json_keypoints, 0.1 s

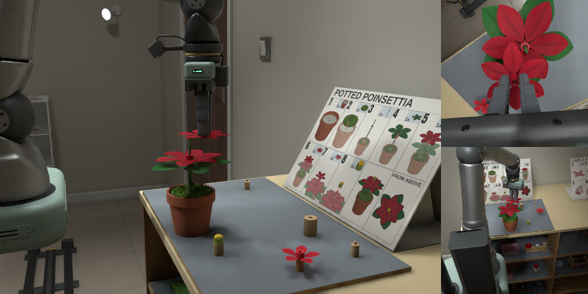R 394 -202 1041, 0 0 -100, 46 89 0, 12. Base. Camera 154 -940 1178, 34 92 -22, 94 -35 -1
{"arm": {"points": [393.2, -201.9, 1161.2, 386.1, -216.0, 1041.1, 401.1, -187.4, 1041.2]}, "base": [0.0, 0.0, 0.000]}

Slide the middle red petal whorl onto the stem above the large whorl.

{"arm": {"points": [385.7, -190.3, 1161.1, 378.7, -204.3, 1041.0, 393.6, -175.7, 1041.2]}}
